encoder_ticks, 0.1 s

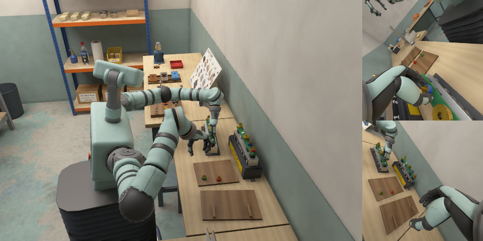R joints 95 114 -38 136 141 -95 74, 349 -272 335, 0 0 -100, 98 18 0, 42, tips 13 12 105, 18 66 105, 3 67 105. L joints 79 44 -53 68 143 -103 -39, 567 125 96, 0 1 -100, 32 95 1, 23, tips 14 -22 105, 18 -58 106, 3 -57 105. Torso joints 195. Base. Camera 76 -1029 1002, 22 80 -55, 96 -27 -1
3124,3349,1618,3592,3649,962,2890,42,13,12,105,18,66,105,3,67,105,2951,2554,1450,2820,3670,877,1599,23,14,-22,105,18,-58,106,3,-57,105,195,0,0,2048

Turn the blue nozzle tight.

3124,3349,1618,3592,3649,962,2890,42,13,11,105,18,66,106,3,67,105,2903,2636,1454,2983,3497,1107,1802,27,14,-20,105,18,-60,106,3,-59,105,195,0,0,2048
